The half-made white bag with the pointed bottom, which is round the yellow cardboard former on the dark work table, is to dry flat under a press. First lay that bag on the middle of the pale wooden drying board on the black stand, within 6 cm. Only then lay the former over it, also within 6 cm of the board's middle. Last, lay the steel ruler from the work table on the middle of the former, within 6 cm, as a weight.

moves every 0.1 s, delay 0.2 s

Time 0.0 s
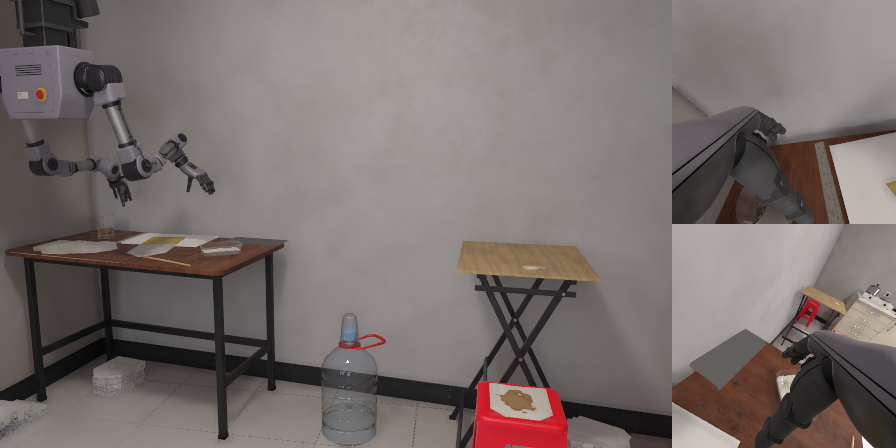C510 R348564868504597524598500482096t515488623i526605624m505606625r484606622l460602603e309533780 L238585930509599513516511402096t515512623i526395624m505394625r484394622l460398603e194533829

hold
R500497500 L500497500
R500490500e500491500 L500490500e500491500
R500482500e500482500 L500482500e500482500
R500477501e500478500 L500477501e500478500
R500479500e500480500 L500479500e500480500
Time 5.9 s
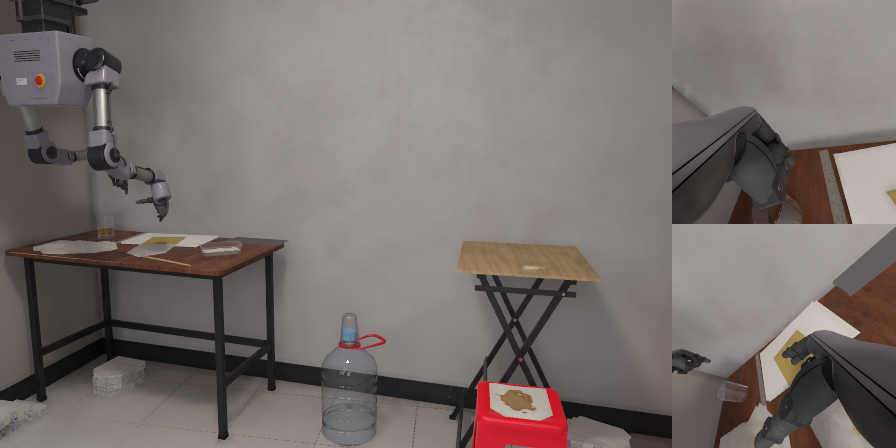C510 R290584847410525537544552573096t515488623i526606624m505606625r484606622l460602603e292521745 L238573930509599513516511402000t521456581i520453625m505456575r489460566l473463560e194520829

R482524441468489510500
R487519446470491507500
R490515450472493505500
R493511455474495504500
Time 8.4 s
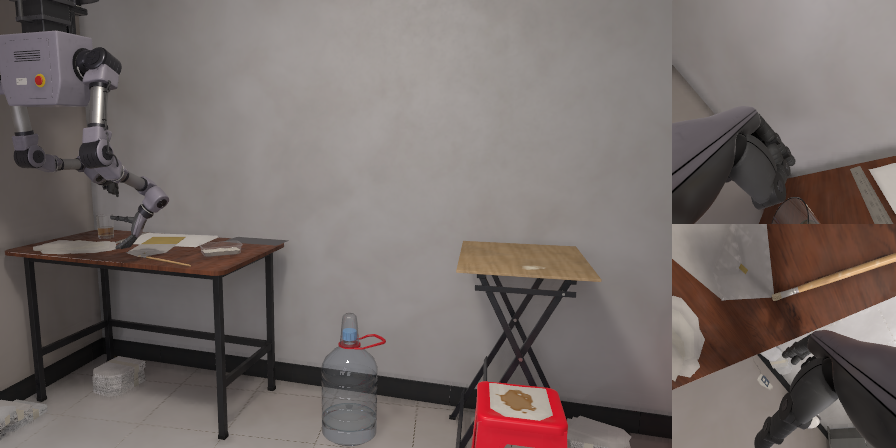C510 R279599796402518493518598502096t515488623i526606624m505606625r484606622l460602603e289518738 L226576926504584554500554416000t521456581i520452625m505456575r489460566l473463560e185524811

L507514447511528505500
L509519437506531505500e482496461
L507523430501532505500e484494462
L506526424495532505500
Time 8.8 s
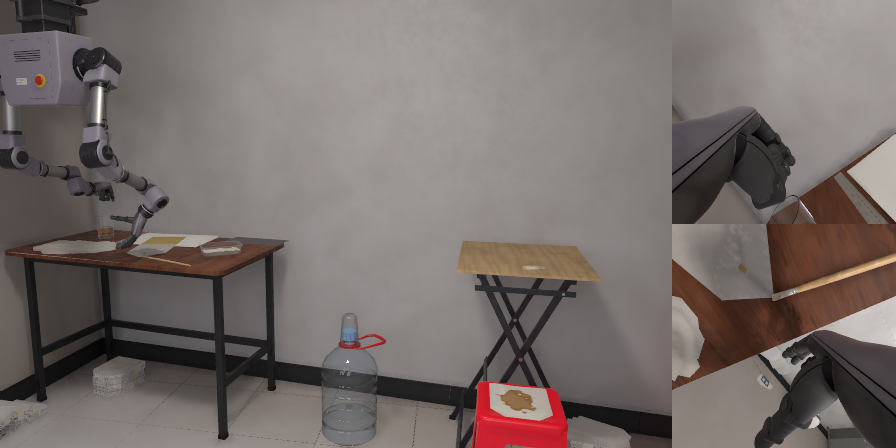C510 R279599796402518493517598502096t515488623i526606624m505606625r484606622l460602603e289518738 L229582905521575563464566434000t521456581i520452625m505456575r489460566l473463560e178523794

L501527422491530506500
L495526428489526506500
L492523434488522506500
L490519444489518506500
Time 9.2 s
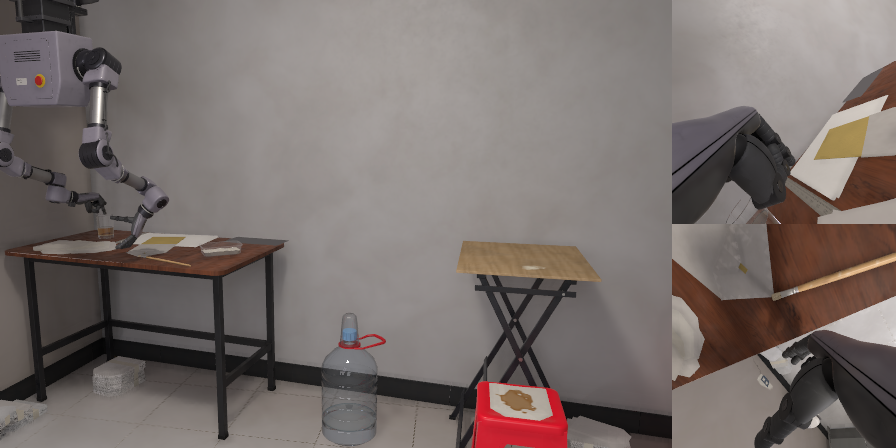C510 R279599795402518493517598502096t515488623i526606624m505606625r484606622l460602603e289518738 L231594871538583540433555450000t521456581i520452625m505456575r489460566l473463560e172519779

L491513457491513505500
L493508473493508503500
L496504488496504501500
hold
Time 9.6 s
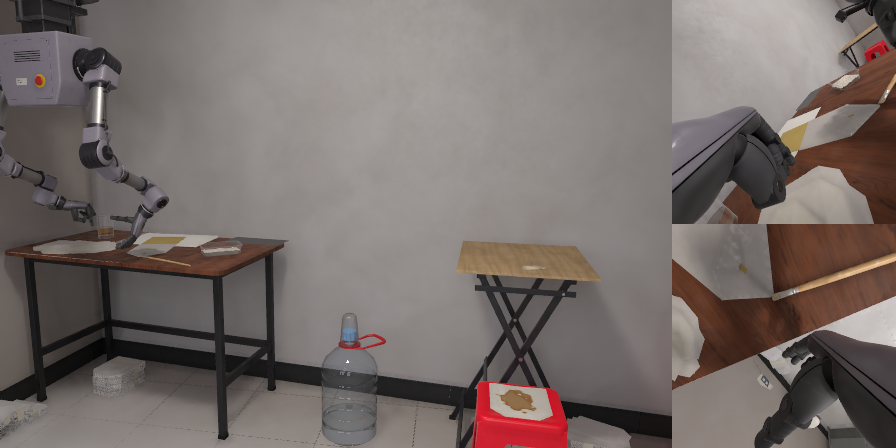C510 R279599795402518493517598501096t515488623i526606624m505606625r484606622l460602603e289518738 L227600850538590521420543458000t521456581i520452625m505456575r489460566l473463560e169517772

L500500500
hold
hold
B501500497
B502501489
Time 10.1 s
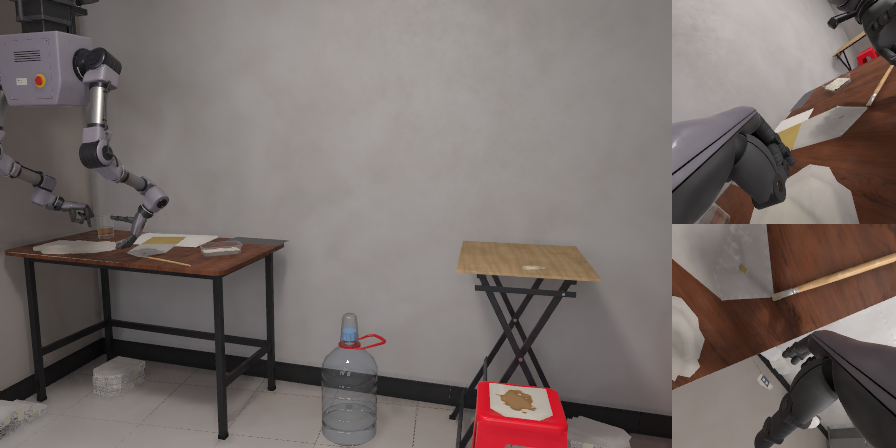C510 R279599795402518493518598502096t515488623i526606624m505606625r484606622l460602603e289518738 L227600849538590519419543459000t521456581i520452625m505456575r489460566l473463560e169516772

B504502478
B507502466
B510503454
B512503445
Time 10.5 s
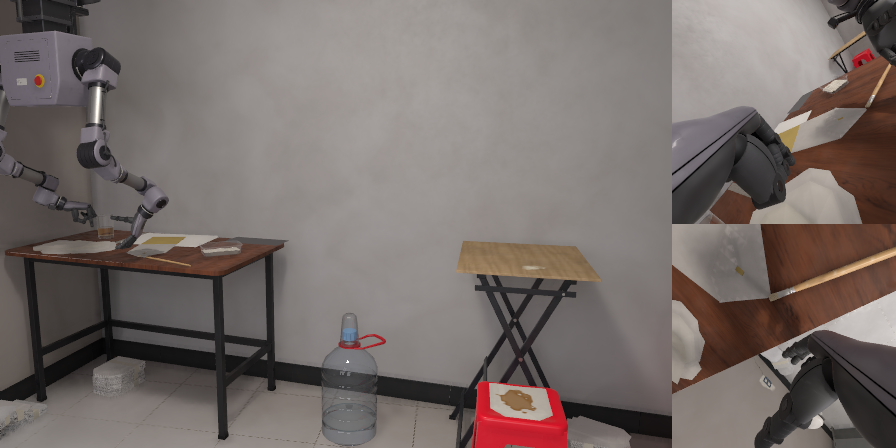C510 R280599794402518500518598500096t515488623i526606624m505606625r484606622l460602603e287518736 L231600851539591517417542464000t521456581i520452625m505456575r489460566l473463560e169516778

B513504438
B514504431
B515504427
B516504424
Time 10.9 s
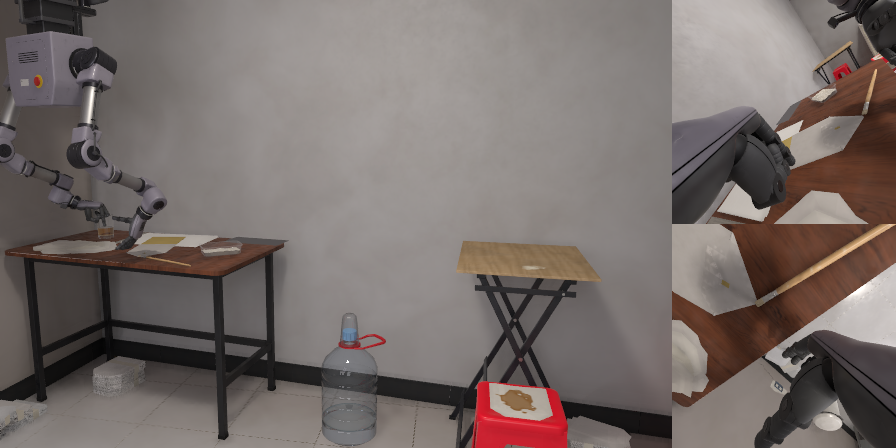C510 R283599791403518518517598497096t515488623i526606624m505606625r484606622l460602603e278518732 L245600856541591509412543480000t521456581i520452625m505456575r489460566l473463560e170516796

B517505423
B516505424
B515504428
B514504433
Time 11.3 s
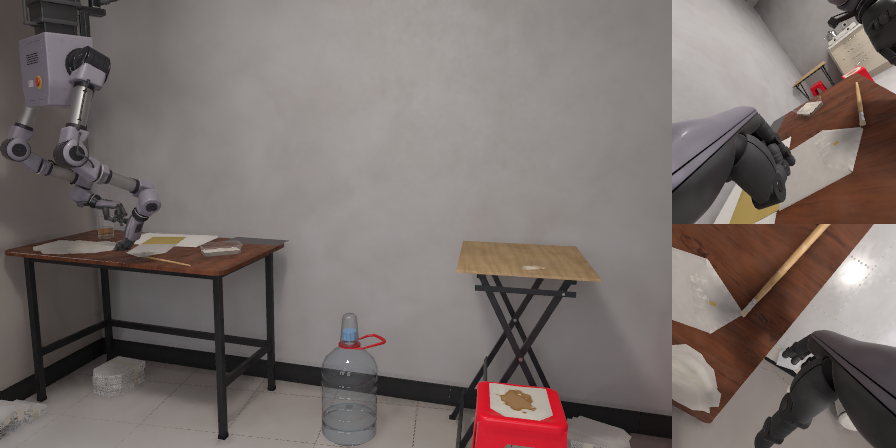C510 R285599786410518540516598493096t515488623i526606624m505606625r484606622l460602603e267518730 L264600858543591500410543501000t521456581i520452625m505456575r489460566l473463560e177516817

B513503440
B510503450
B508503458
B506502469
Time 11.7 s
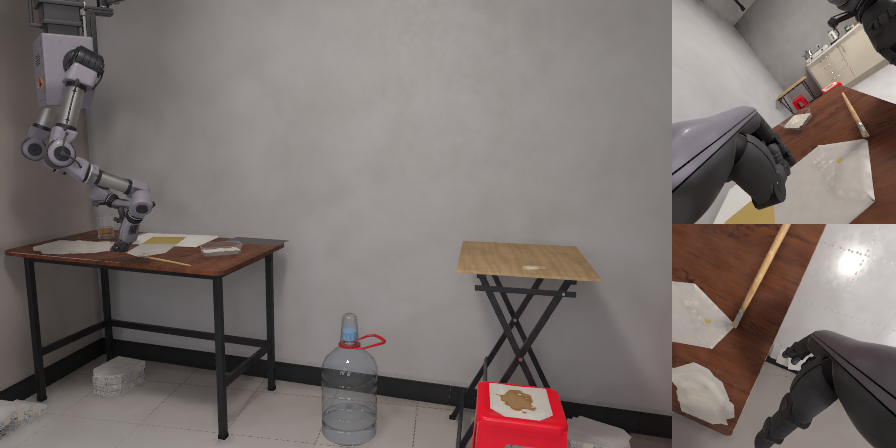C510 R286599782419518556515598490096t515488623i526606624m505606625r484606622l460602603e258518730 L279600857542590491411543518000t521456581i520452625m505456575r489460566l473463560e186516832

B504501480
hold
hold
hold
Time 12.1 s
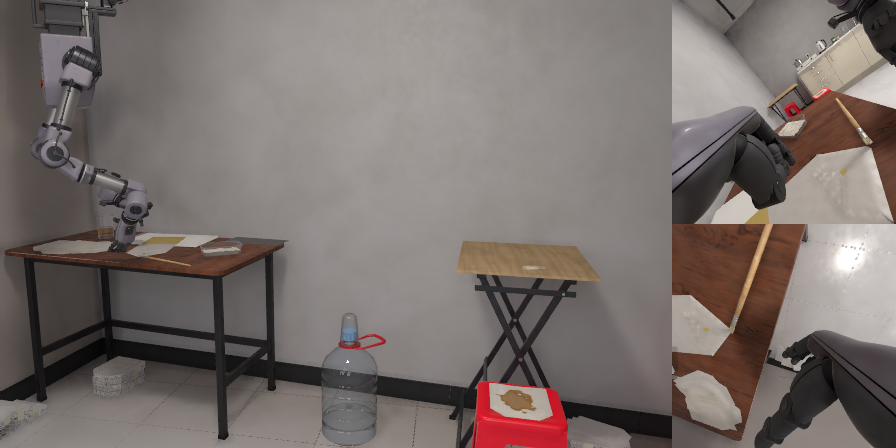C510 R287599780423518561514598489096t515488623i526606624m505606625r484606622l460602603e255518730 L284600855541590489413543524000t521456581i520452625m505456575r489460566l473463560e189516837

hold
hold
R487517504t500503501i500497501m500496500r500497500l501498501 L504514486
R475534509t500507501i499493501m500493500r501493500l501495503 L508528472
R470539510500499500500t500509501i499491501m500491500r501491500l501493503 L510532467500499500500
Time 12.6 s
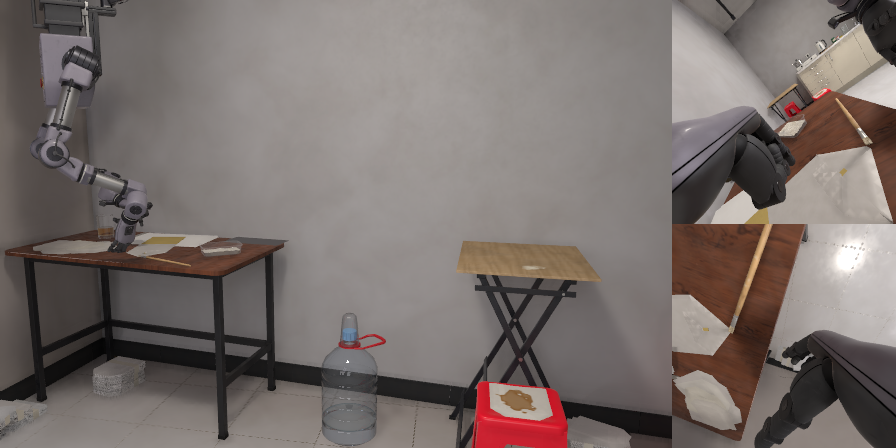C510 R286600780423518561514598489096t515488623i526605624m505606625r484606622l460602603e255519732 L284601855541590489413543524000t521456581i520452625m505456575r489460566l473463560e191517836

R471539511t500510500i499491500m500490500r501490500l501494503 L510532467
R471539510499499500500t500510500i499491500m500490500r501490500l501494503 L510531469
R472536509t500510500i499490500m500489500r501490500l501494503 L509529471
R479526508t500511500i499490500m500489500r501490500l502492502 L507521479
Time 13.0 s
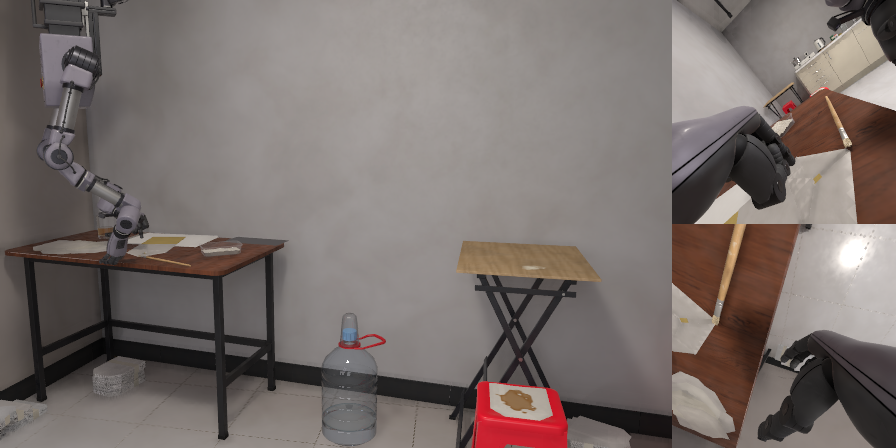C510 R273617785422516560513599490079t515500624i525593626m505594625r485594622l462595607e256522743 L288615840541590489412543523000t521456581i520452625m505456575r489460566l473463560e203520833

R488516505t500511500i499490500m500489500r501489500l502491501 L504513487500499501500
R495508501t500501500i500501500m500499500r501494500l501493500 L501506494
R498503500t500511499i500496499m500498499r500495500l501494499 L500502497500500500500
Rt500499500i500498500m500498500r500499500l499503499
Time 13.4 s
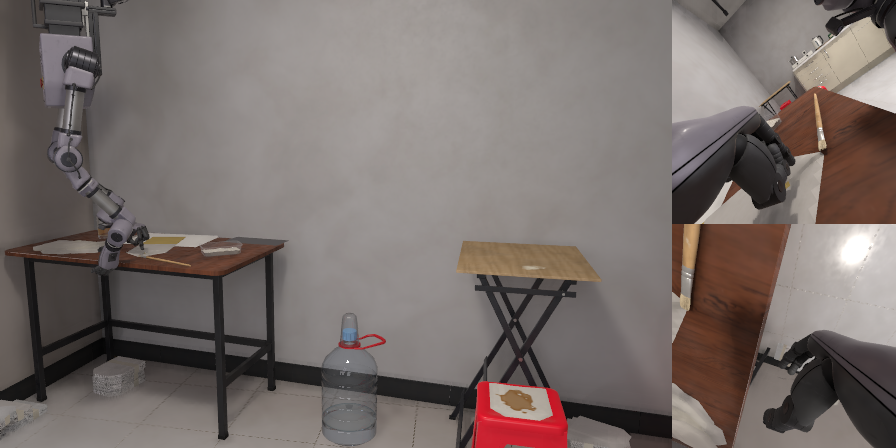C510 R265627787422517560513599490053t515513624i524581626m505581625r486581622l465582610e260523749 L291624832541591490412542522000t521456581i520452625m505456575r489460566l473463560e209521834

Rt500502500i500495500m500495500r500497500l500501500
Rt500502500i500499500m500500501l501497500
Rt501519497i499492499m500497499
Rt499500500i500499500m500499500l500501500
